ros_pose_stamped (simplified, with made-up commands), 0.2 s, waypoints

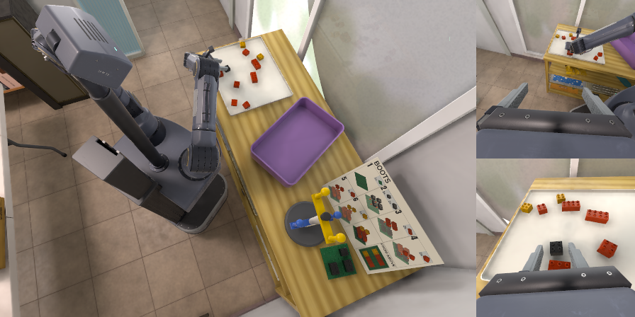R 625 110 60, 73 -32 -60, -40 -92 0, 50. L 218 425 317, 71 -34 -62, -43 -90 0, 110. Base. Camera -153 -482 1156, 31 18 -94, 55 -83 2
right_pose: {position: {x: 0.6246, y: 0.1099, z: 0.0604}, orientation: {x: 0.876, y: -0.183, z: 0.437, w: 0.091}}
right_gripper: {position: 0.0501}
left_pose: {position: {x: 0.2180, y: 0.4248, z: 0.3165}, orientation: {x: 0.878, y: -0.196, z: 0.427, w: 0.097}}
left_gripper: {position: 0.1100}
base: {forward: 0.0000, left: 0.0000, turn_left: 0.000}

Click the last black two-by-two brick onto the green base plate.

right_pose: {position: {x: 0.6312, y: 0.1064, z: 0.0565}, orientation: {x: 0.876, y: -0.183, z: 0.437, w: 0.091}}
left_pose: {position: {x: 0.2180, y: 0.4247, z: 0.3166}, orientation: {x: 0.878, y: -0.195, z: 0.427, w: 0.097}}
